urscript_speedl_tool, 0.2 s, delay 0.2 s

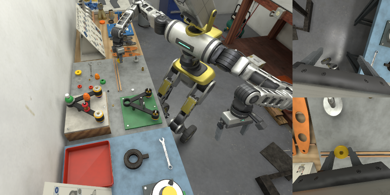R -168 777 987, 0 100 0, 43 0 -90, 43. L 374 628 318, 6 97 -25, -97 0 -23, 110. Base. Camera 836, 3 78 63, 100 -3 0

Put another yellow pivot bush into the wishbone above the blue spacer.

speedl(in_tool([0.022, 0.227, -0.035, 0.02, -0.01, 0.30]), a=5) # right
rq_move(177) # right
speedl(in_tool([0.000, 0.000, 0.000, 0.00, 0.00, 0.00]), a=5) # left
rq_move(0) # left
set_base([0.000, 0.000, 0.00])
